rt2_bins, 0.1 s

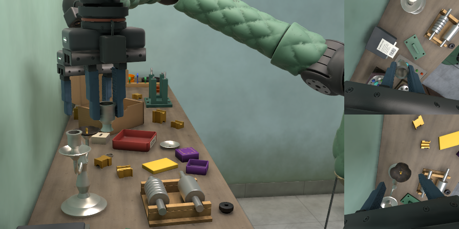R 778 -306 210, 2 0 -100, -100 -6 -2, 76. L 838 -43 274, 0 0 -100, -100 4 0, 26. Base. Camera 1060 518 436, -50 -82 -27, -86 51 2

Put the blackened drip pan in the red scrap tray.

0 128 128 128 129 129 127 79 128 128 128 128 128 128 204 128 128 128
